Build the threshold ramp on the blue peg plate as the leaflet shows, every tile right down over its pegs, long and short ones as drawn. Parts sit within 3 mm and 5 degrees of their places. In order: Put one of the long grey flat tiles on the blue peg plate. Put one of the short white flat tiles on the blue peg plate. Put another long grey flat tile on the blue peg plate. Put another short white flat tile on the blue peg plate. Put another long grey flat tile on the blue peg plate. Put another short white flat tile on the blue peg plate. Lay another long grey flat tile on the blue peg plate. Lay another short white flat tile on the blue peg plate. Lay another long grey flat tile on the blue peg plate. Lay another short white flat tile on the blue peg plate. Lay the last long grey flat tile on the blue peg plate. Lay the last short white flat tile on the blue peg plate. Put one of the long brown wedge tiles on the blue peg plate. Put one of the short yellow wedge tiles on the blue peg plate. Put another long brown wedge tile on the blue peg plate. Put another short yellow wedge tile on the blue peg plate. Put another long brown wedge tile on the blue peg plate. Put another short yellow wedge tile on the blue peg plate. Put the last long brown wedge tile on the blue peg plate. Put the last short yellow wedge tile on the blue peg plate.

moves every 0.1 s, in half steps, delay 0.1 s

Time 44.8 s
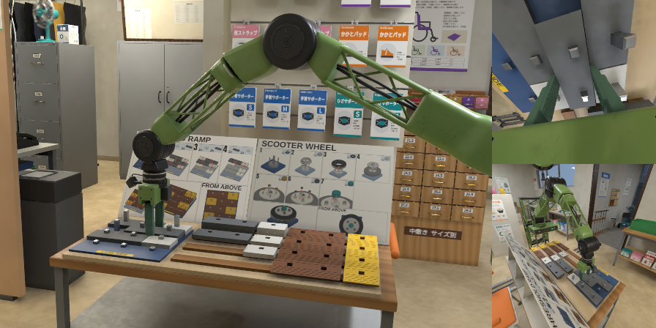C511 R440613578500600500523500597057e528482545

hold
hold
R500498500
R500482500
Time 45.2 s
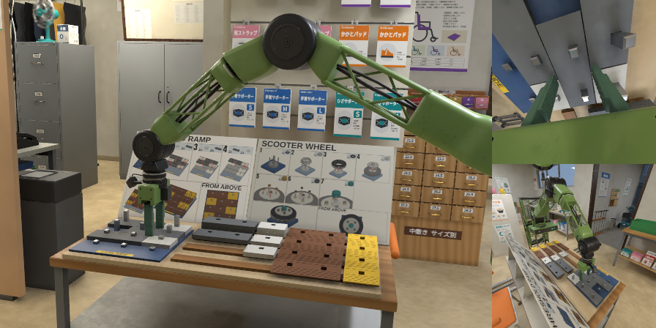C511 R440613578500600500523500597060e528482545

R502464499
R512452496
R525452490500500500510
R552464479
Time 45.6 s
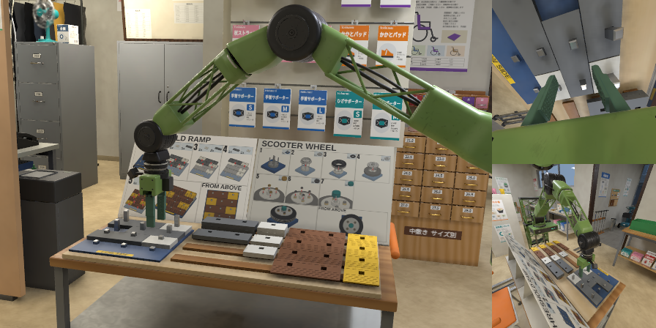C511 R442603577500600500523500597060e532474543

R577482469
R592492465
R595498462
R595500462
